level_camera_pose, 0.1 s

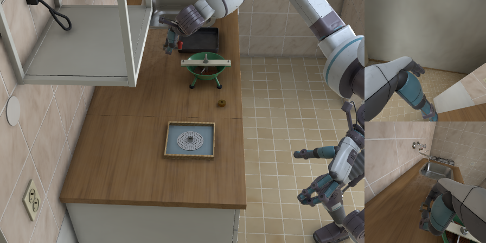R -89 1055 1572, -35 94 0, 3 1 100, 11, tips 24 35 133, 27 78 135, 8 55 79. L 313 997 834, -80 59 14, 5 -17 98, 119, tips 21 14 152, 30 -130 154, 6 -130 154. Base. Camera 1216, -2 68 73, 100 3 0
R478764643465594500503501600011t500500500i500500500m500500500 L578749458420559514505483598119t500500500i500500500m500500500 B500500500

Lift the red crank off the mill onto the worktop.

R467771643464593501505501600000t501514495i503485492
